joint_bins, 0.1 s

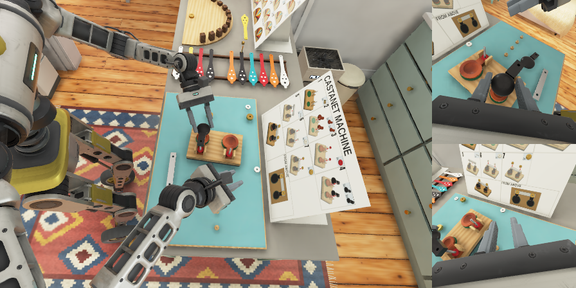R joints 56 73 -73 118 -144 35 48, 515 -255 151, 77 28 -58, 34 -94 0, 26. L joints 39 20 -46 92 -105 61 -40, 472 -48 114, 12 -81 -57, -99 -15 0, 45. Torso joints 445. Base. Camera 367 -435 745, 18 44 -88, 97 -24 8

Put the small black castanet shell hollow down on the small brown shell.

128 128 128 128 128 128 128 60 128 128 128 128 128 128 127 85 128 128 128 128
